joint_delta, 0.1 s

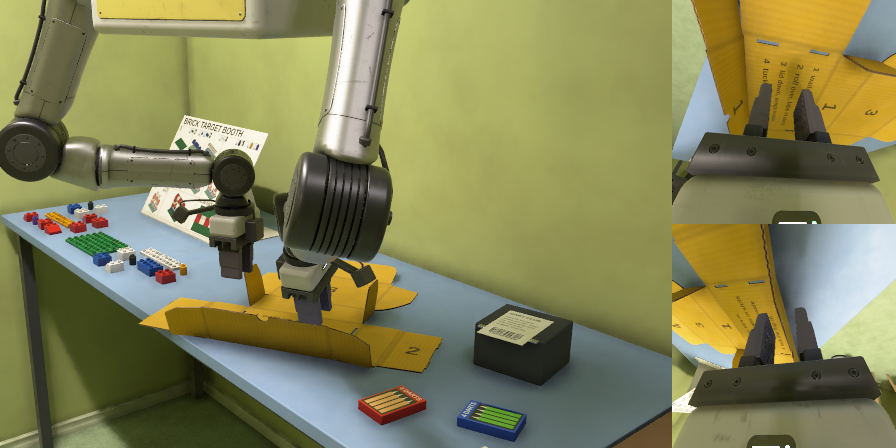R joints -34 13 -40 113 -22 -65 124, 125 -70 104, 28 7 -96, -94 -18 -29, 26. L joints -17 25 -42 116 6 -86 151, 181 142 114, 0 0 -100, 97 24 0, 29. Torso joints 721. Base. Camera -772 -730 556, 79 55 -27, 57 -82 1

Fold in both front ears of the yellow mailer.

R497522521508520515508500 L397510526536415561506497 B500500500
